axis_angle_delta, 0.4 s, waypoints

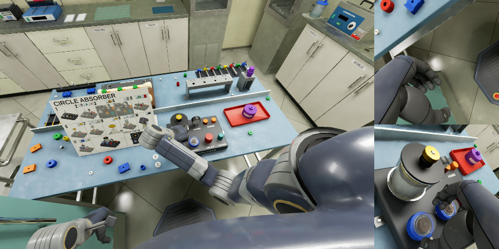R 421 -79 113, 0 -1 -100, 46 -89 1, 58, tips 15 11 124, 23 83 125, 7 83 125, -10 40 66, -22 39 60. L 157 253 93, -47 0 -88, -88 0 47, 40, tips 15 -19 124, 21 -74 125, 4 -74 126, -12 -75 122, -27 -77 109. Base. Head -18 56. Camera 99 -21 738, 53 -17 -83, -31 -95 0

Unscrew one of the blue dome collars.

right position: -0.1 0.0 -3.6; rotation: 0.30 0.68 -0.67 0.7; gripper: 5.7; thumb: 0.0 0.0 0.0; index: 0.0 0.0 0.0; middle: 0.0 0.0 0.0; ring: 0.0 0.0 0.0; little: 0.0 0.0 0.0
left position: 0.0 0.0 0.0; rotation: 0.66 0.75 0.06 0.1; gripper: 4.0; thumb: 0.0 0.1 0.0; index: 0.0 0.1 0.0; middle: 0.0 0.0 0.0; ring: 0.0 0.0 0.0; little: 0.0 0.0 0.0
base: 0.0 0.0 0.0
